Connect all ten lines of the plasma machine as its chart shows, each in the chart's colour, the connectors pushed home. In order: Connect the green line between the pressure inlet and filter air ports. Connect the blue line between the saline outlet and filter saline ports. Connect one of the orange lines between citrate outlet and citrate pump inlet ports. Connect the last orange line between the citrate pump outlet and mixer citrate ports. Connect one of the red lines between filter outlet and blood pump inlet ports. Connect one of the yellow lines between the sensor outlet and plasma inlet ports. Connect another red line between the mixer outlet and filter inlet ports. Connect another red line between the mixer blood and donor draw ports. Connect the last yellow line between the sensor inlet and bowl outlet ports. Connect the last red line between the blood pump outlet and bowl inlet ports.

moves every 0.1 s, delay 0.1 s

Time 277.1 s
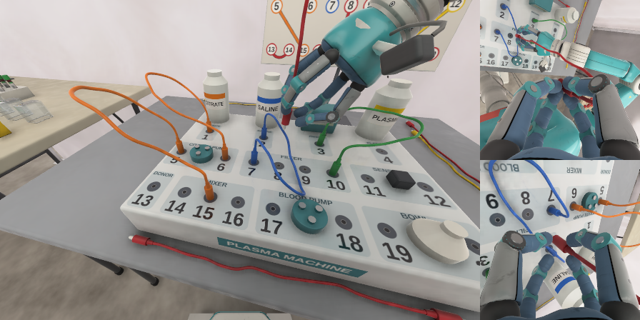C540 R521527310443582511457459580025t500480622i518500621m500518621r482500621e614449285 L502442306561579511542456580004t500514621i506500622m500496622r486500621e404414274 E500541

R498500500m500505502r495500502 Lt501488493r514505492
Ri504500501 Lt501488493r514505492
Lt501488493r514505492
Lt501488493r514505492
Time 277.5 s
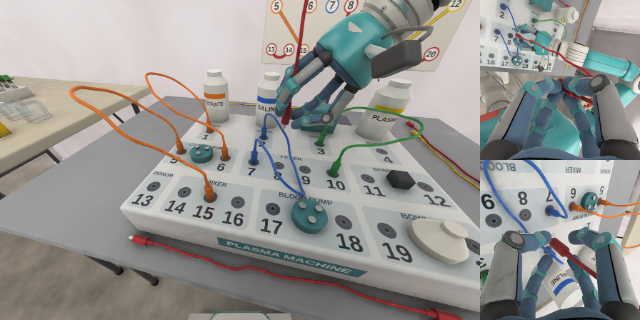C540 R520527311443582511457459580032t500477623i523500623m500523623r477500623e613450286 L502442306561579511542456580004t500514621i506500622m500496622r486500621e404414274 E500541

Rt500501500i499500500 Lt501488493r514505492
Rt500505500i495500500m500491500r509500500 Lt501488493r514505492
Rm500490500r510500500 Lt501488493r514505492
Rt500505500i494500500m500495500r505500500 Lt501488493r514505492
Rt500505500i494500500m500496500r504500500 Lt501488493r514505492
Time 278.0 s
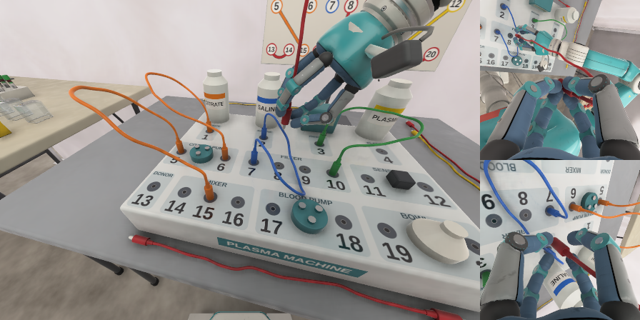C540 R520527310443582511457459580023t500481623i520500623m500518623r482500623e613450286 L502442306561579511542456580004t500514621i506500622m500496622r486500621e404414274 E500541

Rt500505500i495500500 Lt501488493r514505492
Rt500511494i484500491m500483491r517500491 Lt501488493r514505492
Rt500501500i497500499m500497499r503500499 Lt501488493r514505492
Rt500499501i501500501m500501501r499500501 Lt501488493r514505492
